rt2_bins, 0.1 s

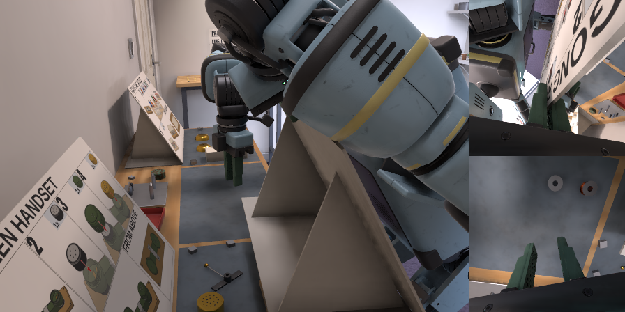R 407 13 103, 0 -1 -100, -36 93 -1, 29. L 350 328 336, -38 -65 -66, 87 -2 -49, 3. Base. Camera 495 834 460, -10 -93 -34, -99 12 -3

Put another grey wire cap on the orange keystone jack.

0 128 128 128 128 128 128 188 128 128 128 128 128 128 255 130 140 128
